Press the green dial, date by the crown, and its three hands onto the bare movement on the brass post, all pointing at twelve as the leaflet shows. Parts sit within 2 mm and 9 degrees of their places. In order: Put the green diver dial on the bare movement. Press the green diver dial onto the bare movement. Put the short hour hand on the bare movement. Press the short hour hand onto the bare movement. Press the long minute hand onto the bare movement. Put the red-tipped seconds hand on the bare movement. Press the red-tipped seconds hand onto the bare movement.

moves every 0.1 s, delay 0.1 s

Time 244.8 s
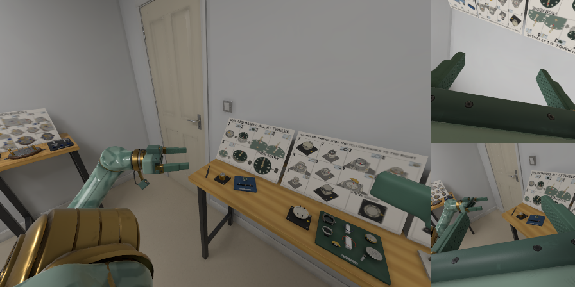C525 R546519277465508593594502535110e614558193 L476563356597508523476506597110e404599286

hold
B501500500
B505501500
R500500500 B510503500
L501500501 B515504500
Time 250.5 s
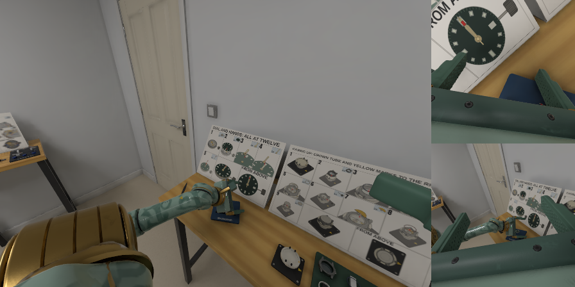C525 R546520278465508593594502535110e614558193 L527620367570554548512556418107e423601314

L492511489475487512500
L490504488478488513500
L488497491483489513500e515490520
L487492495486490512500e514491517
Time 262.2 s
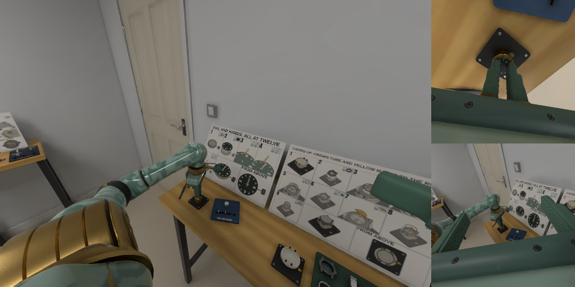C525 R546519277465508593594502535110e614558193 L481621371500600500477500403012e423582331

L499504499
L500506499e503508496
L500507499
L500508499
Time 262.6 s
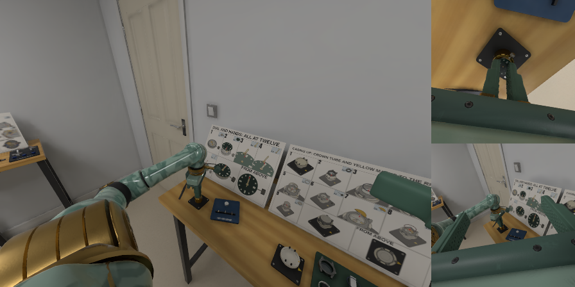C525 R546519277465508593594502535110e613558193 L481621372500600501477501403012e423583330

hold
L499509499
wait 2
L500507499
L500505499
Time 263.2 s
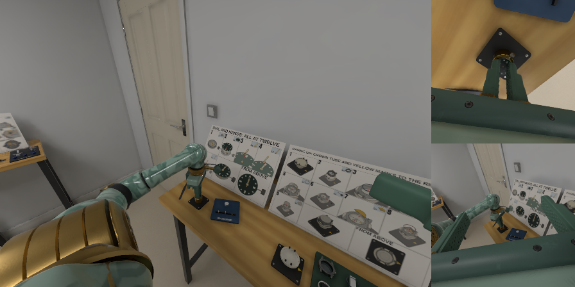C525 R546520278465508593594502535110e614558193 L481622372500600501477501403012e423584330

L500502499
L500501499
L500500499
hold
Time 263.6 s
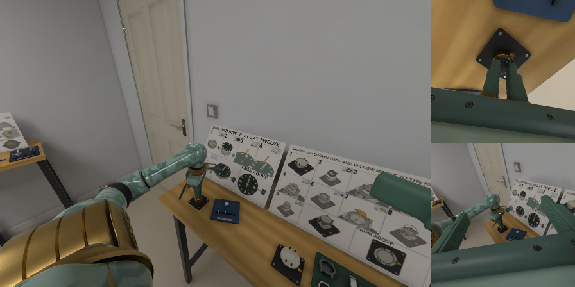C525 R546520277465508593594502535110e614558193 L481621371500600500477500403012e423583330

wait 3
L500502499
hold
L500503499
L500504499
L500505499
L500506500
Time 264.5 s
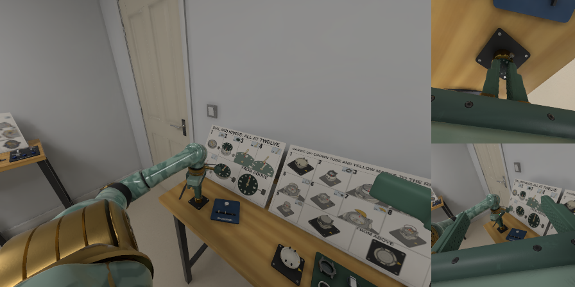C525 R546520278465508593594502535110e614558193 L481622371500600501477501403012e423583330

L500506500
L499507499
hold
hold
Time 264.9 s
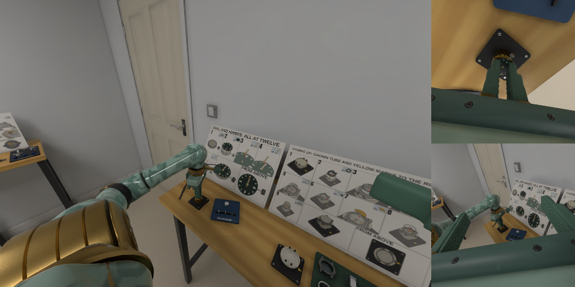C525 R546520278465508593594502535110e614558193 L481622371500600501477501403012e423584330

hold
L500506499
L500504499
L500501499
L500497499500499500497
L501492499501498500500
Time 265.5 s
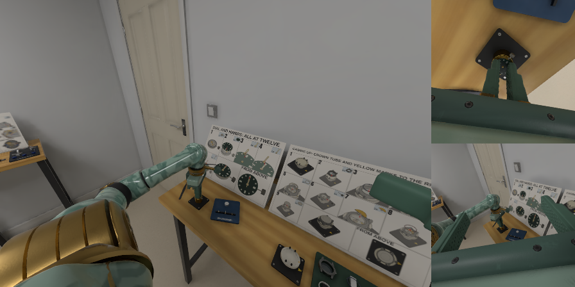C525 R546520277465508593594502535110e614558193 L481622371500600500477500403011e423583330

L502488499502496499500
L507489498505487497500e498498500
L512492496509478496500e498503497
L514495495510474494500e498506495
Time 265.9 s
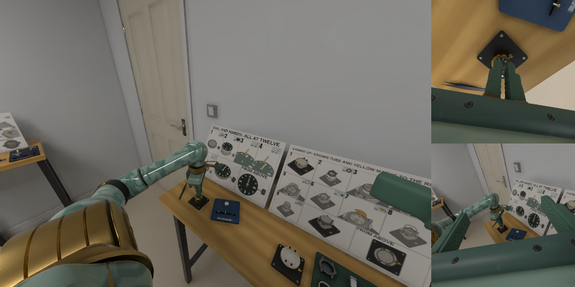C525 R546519277465508593594502535110e614558193 L483618370502600506491506401007e422581331

L514496495510473493500e498506495
L514497495509473492500e500506496
L515497494507473492500e501504499
L515498493504472492500e503501502
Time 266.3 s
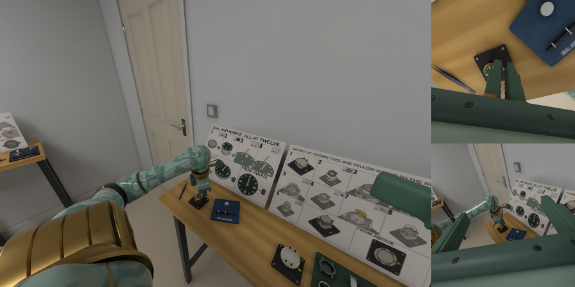C525 R546519277465508593594502535110e614558193 L489616368507597521531518407007e421583329

L515499493501472492500e506499505
L515501492498472493500e508496507
L515502491495472494500e510494510
L514503490491472496500e513493512
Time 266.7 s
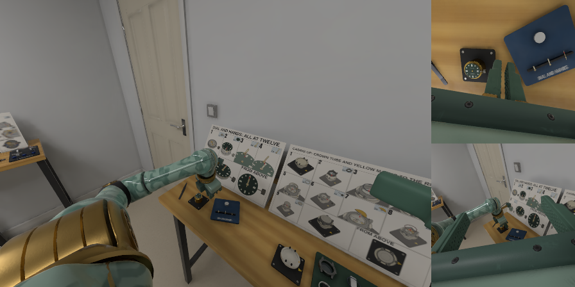C525 R546519277465508593594502535110e614558193 L495616365507597524567513427007e424583331

L513505489489473497500e515496511
L513505489488473499500e517496511
L512506489488473500500e518497510
L512509490489475501500
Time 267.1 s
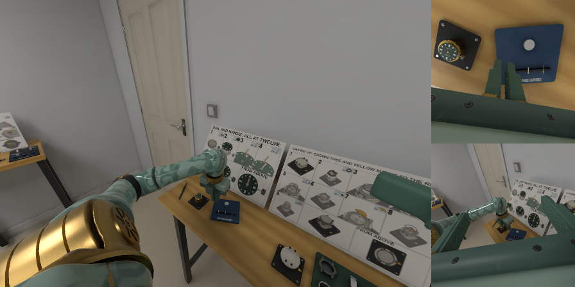C525 R546519277465508593594502535110e614558193 L501618361503599511591502458007e430580336

L510513491491480501500
L506513495495488501500
L501511498
L499506499
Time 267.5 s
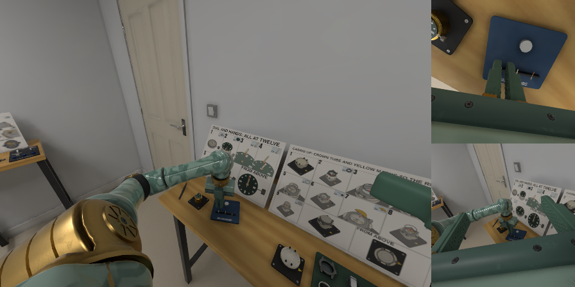C525 R546519277465508593594502535110e613558193 L504624358499600501598501481007e436581338

hold
L500500500
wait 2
L499503500499499499500
L499506500499498499500
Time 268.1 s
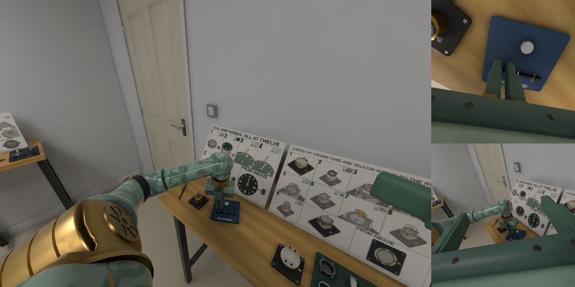C525 R546519277465508593594502535110e614558193 L504625358500600501598500481007e436582337

L499506499
L500503499
hold
L500500499
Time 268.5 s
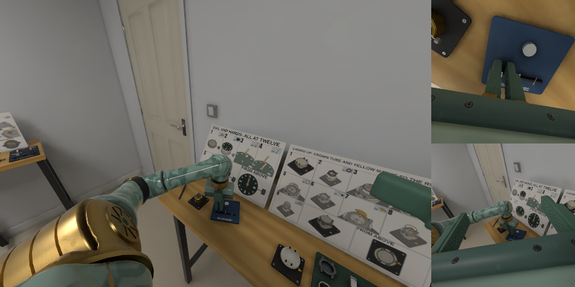C525 R546519277465508593594502535110e614558193 L504627358501600500598499483007e435583337

hold
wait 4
L499500500500500500497
hold
hold
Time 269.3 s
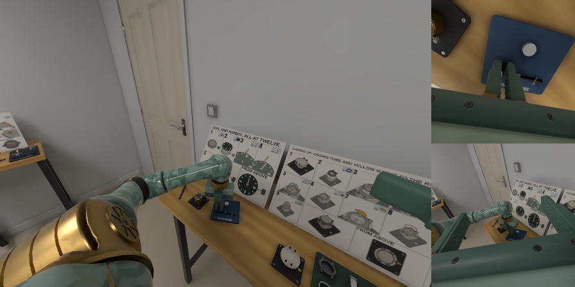C525 R546519277465508593594502535110e614558193 L504627358501600500598499483001e435583337

hold
L500499499
L500498499500500500496
L500495500
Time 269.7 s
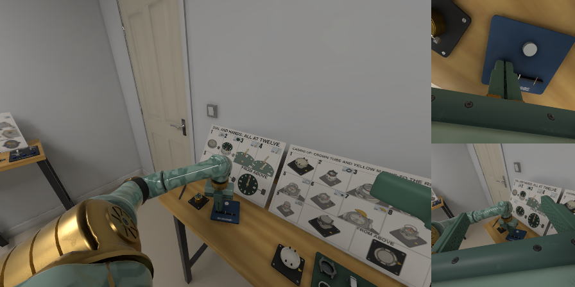C525 R546519277465508593594502535110e614558193 L504627357500600500598499483001e435583337

L500488500
L500483500e500492504
L500487500
hold
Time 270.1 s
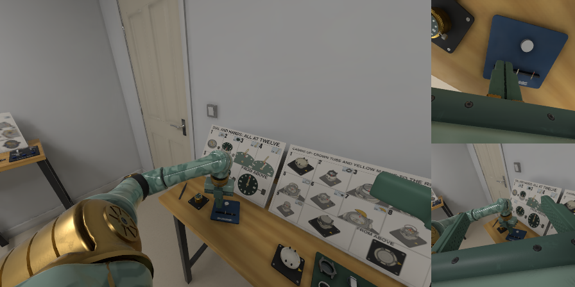C525 R546519277465508593594502535110e614558193 L504622358501600500598499483001e435581338

hold
hold
L499494500501501500500
L496488503503502499500
L486484513509508497500
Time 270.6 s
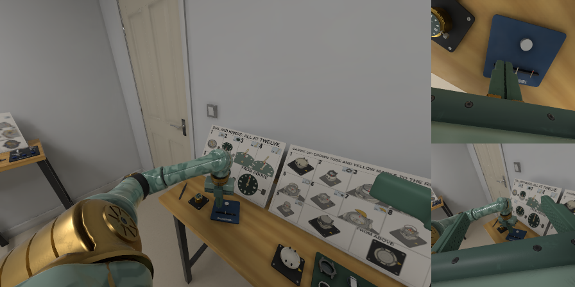C525 R546520277465508593594502535110e614558193 L504621358500600500598500482001e435580338

L475485523515515496500e468493489
L466490529512521497500e465496484
L461497530505524500500e471500483
L465505526498522502500
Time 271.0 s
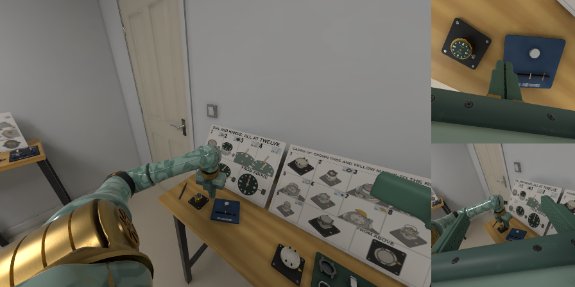C525 R546519277465508593593502535110e614558193 L495615366507599515593499463001e424577335

L472512519493517503500
L484512510494509503500
L494509503
hold
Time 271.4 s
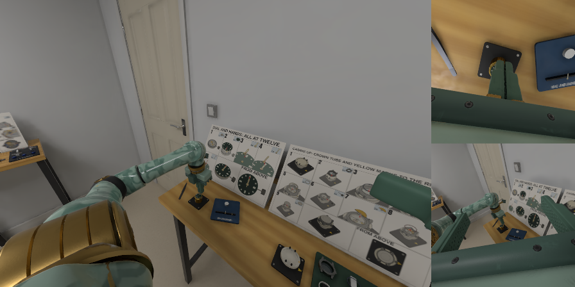C525 R546519277465508593594502535110e614558193 L483619374507599507581499441001e420578331

hold
hold
L500501500
L499503500500501500500
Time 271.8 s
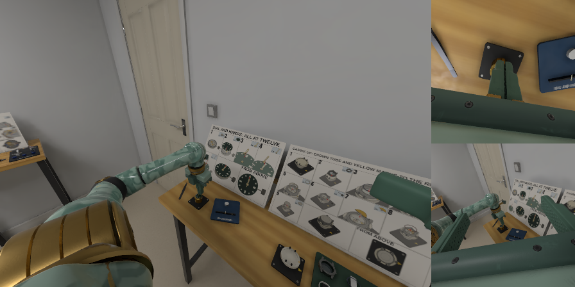C525 R546519277465508593594502535110e614558193 L483620374506600508581499442001e420578331

hold
L500502499
hold
L500500500
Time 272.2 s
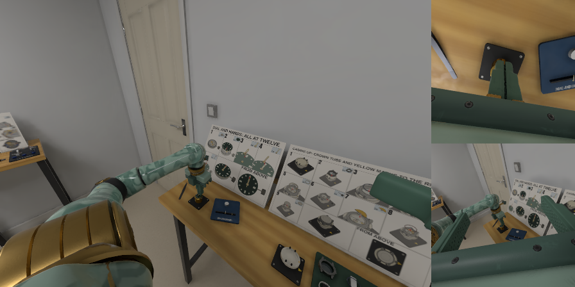C525 R546519277465508593594502535110e614558193 L483621374506600507581499441001e420579331

hold
hold
L499500499500500501500
hold
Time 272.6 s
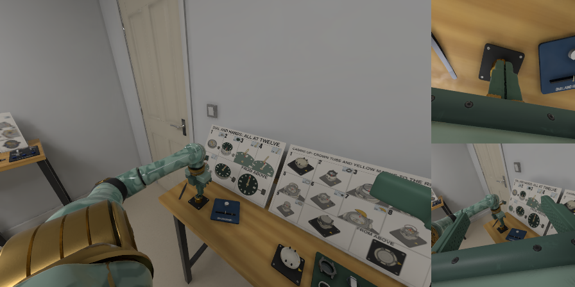C525 R546519277465508593594502535110e614558193 L483621374506600507581499441001e420579331

hold
L500500500
hold
hold
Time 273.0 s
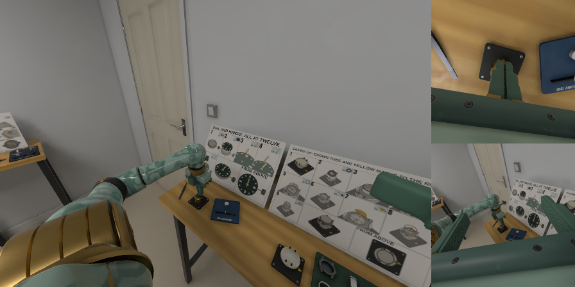C525 R546519277465508593594502535110e614558193 L483621374506600507581500441001e420579331

hold
hold
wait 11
L500499499500500500510
L500499499500500500507
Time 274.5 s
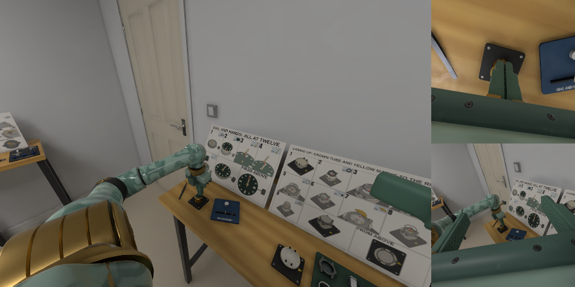C525 R546519277465508593594502535110e614558193 L483621374506600507581500441002e420579331

hold
L500500500
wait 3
L500497499499500500500
L499495498498501501500
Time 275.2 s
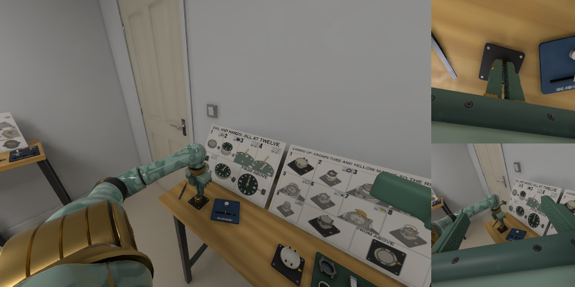C525 R546519277465508593594502535110e614558193 L483621374506600507581500441005e420579331

L498496497496502503500
L496498495494503504500
L497499496495502503500
hold
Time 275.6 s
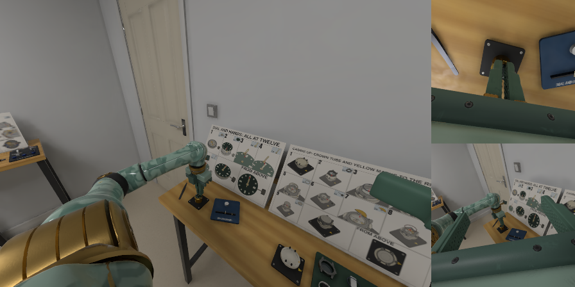C525 R546519277465508593594502535110e614558193 L482620373502600502579499439005e421575333

hold
L499500500500501500504
L499500500500501500504
L500500499500500500497
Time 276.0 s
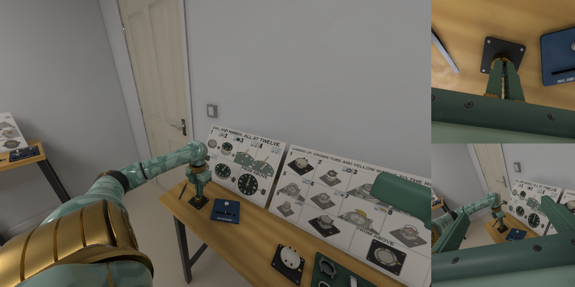C525 R546519277465508593594502535110e614558193 L482620373501600500578499438007e421575334

L500500499500499500497
L500501500
hold
hold
